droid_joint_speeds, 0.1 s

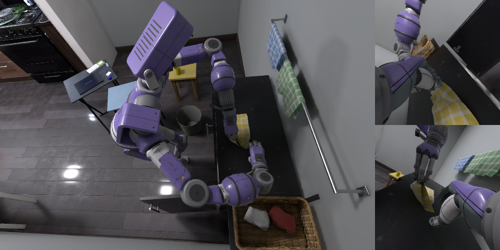R joints 88 50 -76 68 145 -64 -92, 534 -171 853, -1 47 -88, 12 88 46, 48, tips 15 16 125, 21 79 125, 4 79 125, -12 79 122. L joints 113 25 -102 108 73 -38 -5, 442 -90 883, 20 -4 -98, 1 100 -4, 0, tips 12 -49 123, 21 -46 124, 4 -52 127, -13 -47 122. Torso joints 404. Base. Camera 349 -537 1750, -14 52 -84, 99 3 -15

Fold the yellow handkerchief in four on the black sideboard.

[-0.40, 0.11, 0.47, 0.25, -0.15, 0.26, 0.48, 0.48, 0.000, 0.000, 0.000, 0.000, 0.000, 0.000, 0.000, 0.000, 0.000, 0.000, 0.000, 0.000, -0.07, 0.12, 0.03, 0.06, -0.02, 0.15, -0.05, 1.00, 0.000, 0.000, 0.000, 0.000, 0.000, 0.000, 0.000, 0.000, 0.000, 0.000, 0.000, 0.000, 0.001, 0.000, 0.000, 0.00]
